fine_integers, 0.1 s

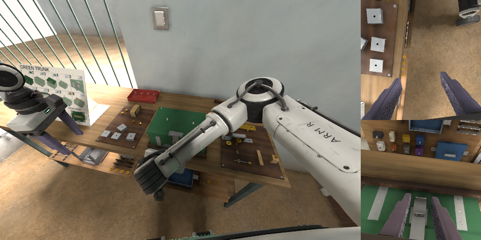R 427 -10 853, 66 -22 -72, 33 94 1, 39. L 448 371 941, 0 0 -100, -100 4 0, 76. Base. Head -6 46. Camera 150 -8 1323, 69 -7 -72, -10 -99 0
42721,-1041,85297,4069,23415,-1498,3945,44847,37061,94106,21785,-22593,-52,7593,0,0,0,-1012,7989

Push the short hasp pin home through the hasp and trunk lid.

40755,-844,86519,6197,23191,-671,3945,44835,37071,94110,21786,-22593,-48,7593,16,1,1,-1010,7989
